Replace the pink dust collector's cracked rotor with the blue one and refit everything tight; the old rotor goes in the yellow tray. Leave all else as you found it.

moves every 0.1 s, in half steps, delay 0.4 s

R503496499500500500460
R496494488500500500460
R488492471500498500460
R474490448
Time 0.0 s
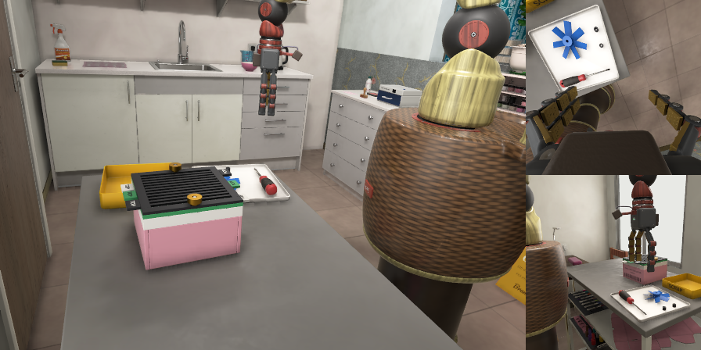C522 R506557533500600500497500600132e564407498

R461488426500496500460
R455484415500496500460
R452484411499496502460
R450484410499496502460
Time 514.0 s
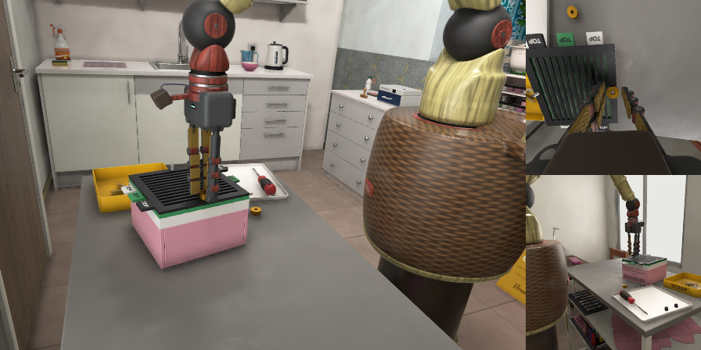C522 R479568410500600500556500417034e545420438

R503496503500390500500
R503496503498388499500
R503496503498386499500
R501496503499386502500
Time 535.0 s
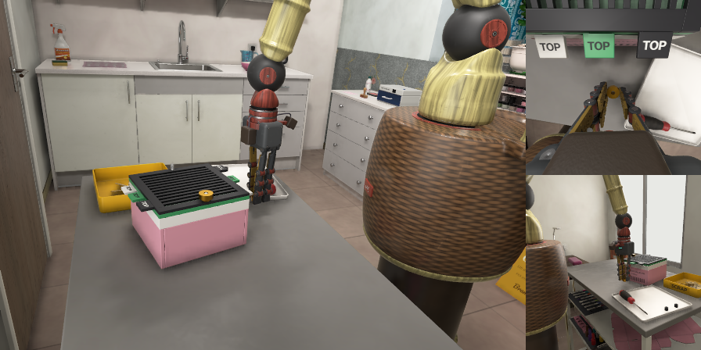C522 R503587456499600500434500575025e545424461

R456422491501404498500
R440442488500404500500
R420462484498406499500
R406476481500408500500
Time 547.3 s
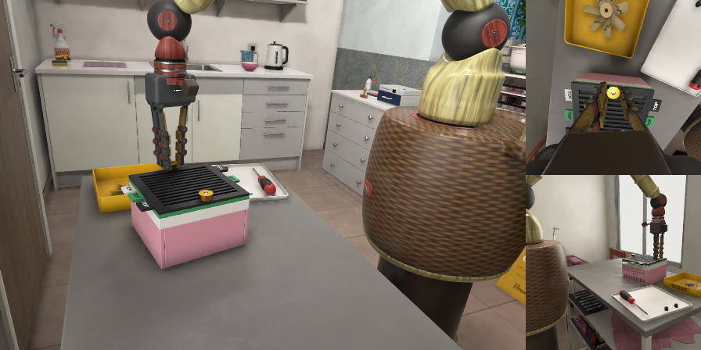C522 R455568445500600500580500560025e534428456

R503496499498614499500
R503496499498614499509
R503496499498612499500
R503496499498604499500
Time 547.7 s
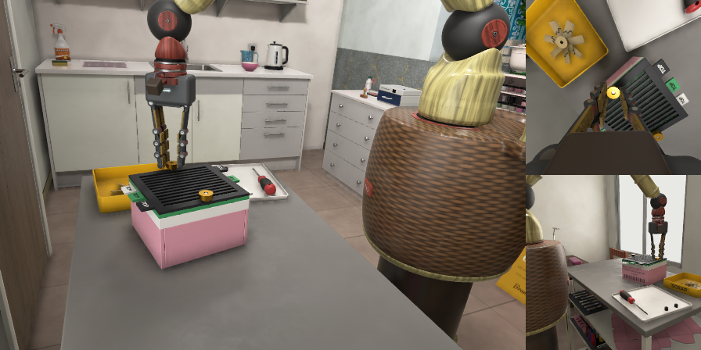C522 R455568445500600500598500480025e534428456

R502496501498566499500
hold
R503498503500504500500
R503498503500500500500
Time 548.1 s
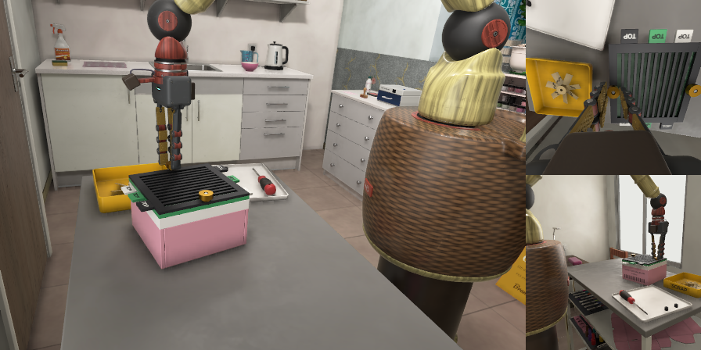C522 R455568445500600500551500414025e534428456

hold
hold
R501496503500452500500
R502496501500406500500
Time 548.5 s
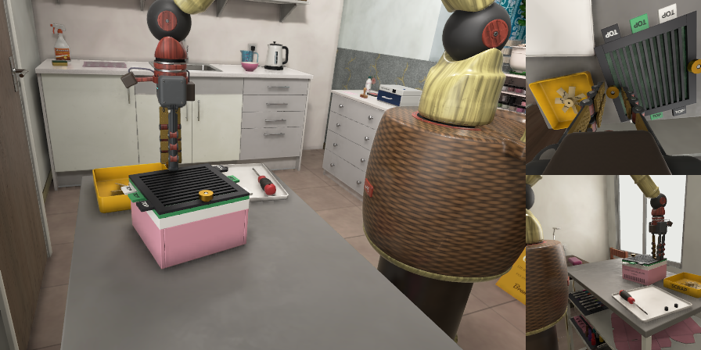C522 R455568445500600500532500405034e534428456

R502496501500390500500
R504496502499388502500
R503496503499388502500
R503496503500388500500
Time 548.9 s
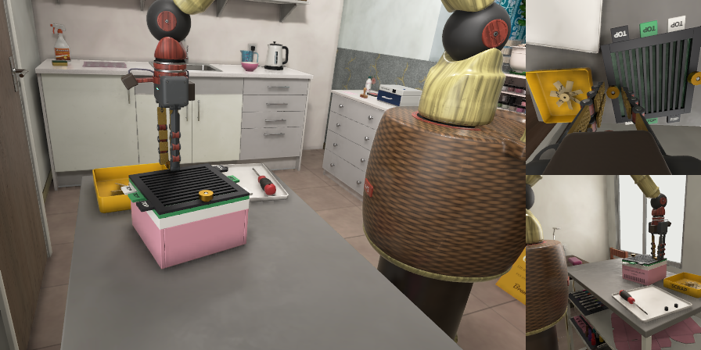C522 R455568445500600500555500416034e534428456

R501496503500388500500
R502498501500388500500
R504498502500388500500
R504496502500388500500
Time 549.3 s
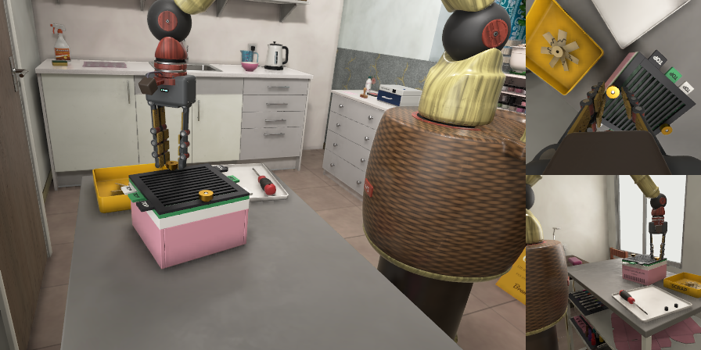C522 R455568445500600500599500484034e534428456

R501494503499388502500
R501496503499388502500
R503498503500388500500
R504498502500388500500
